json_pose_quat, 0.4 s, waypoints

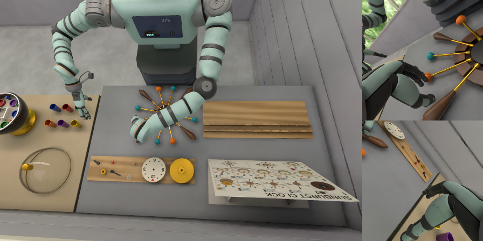R 380 -363 840, 0 -1 -100, 99 11 0, 81, tips 13 -10 103, 18 89 104, 3 90 105. L 453 -107 799, 0 0 -100, 72 70 0, 27, tips 13 -20 104, 20 -60 105, 5 -60 105. Base. Camera 731 146 1619, -35 -7 -93, -4 100 -6
{"right": {"position": [0.380, -0.363, 0.840], "rotation": [0.001, 0.667, 0.745, -0.003], "gripper": 0.081, "thumb": [0.013, -0.010, 0.103], "index": [0.018, 0.089, 0.104], "middle": [0.003, 0.090, 0.105]}, "left": {"position": [0.453, -0.107, 0.799], "rotation": [0.002, 0.389, 0.921, -0.001], "gripper": 0.027, "thumb": [0.013, -0.020, 0.104], "index": [0.020, -0.060, 0.105], "middle": [0.005, -0.060, 0.105]}, "base": [0.000, 0.000, 0.000]}

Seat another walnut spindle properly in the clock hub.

{"right": {"position": [0.379, -0.363, 0.840], "rotation": [-0.002, 0.671, 0.742, -0.001]}, "left": {"position": [0.471, -0.089, 0.789], "rotation": [0.001, 0.348, 0.938, -0.001], "thumb": [0.013, -0.020, 0.105], "index": [0.020, -0.059, 0.105], "middle": [0.005, -0.059, 0.105]}}
